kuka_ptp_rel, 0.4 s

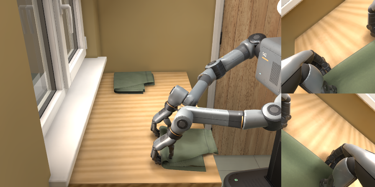R joints 68 4 -59 48 35 -75 68, 696 67 20, -16 4 -99, 97 -19 -17, 32, tips 17 22 123, 26 71 125, 6 71 125, -15 71 121. L joints 55 42 -48 63 61 -61 18, 733 248 20, -17 -2 -99, -97 18 16, 32, tips 17 -22 124, 26 -69 125, 6 -71 125, -15 -70 121. Torso joints 593. Base. Camera 1008 1294 880, -15 -88 -45, -98 17 -2

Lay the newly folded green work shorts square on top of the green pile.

R: PTP_REL {A1 -0.99, A2 0.77, A3 0.13, A4 2.69, A5 -0.81, A6 -1.24, A7 0.92}
R: GRIP(18.4)
R: SET_thumb({thumb_x 0.0, thumb_y 3.4, thumb_z -0.2})
R: SET_index({index_x -0.5, index_y -5.2, index_z 0.1})
R: SET_middle({middle_x 0.0, middle_y -5.1, middle_z 0.2})
R: SET_ring({ring_x 0.5, ring_y -5.6, ring_z 0.0})
L: PTP_REL {A1 -1.28, A2 1.40, A3 0.38, A4 2.81, A5 -0.37, A6 -0.37, A7 1.05}
L: GRIP(15.7)
L: SET_thumb({thumb_x 0.0, thumb_y -3.8, thumb_z 0.2})
L: SET_index({index_x -0.5, index_y 7.7, index_z -0.5})
L: SET_middle({middle_x 0.0, middle_y 5.5, middle_z 0.1})
L: SET_ring({ring_x 0.5, ring_y 5.8, ring_z 0.0})
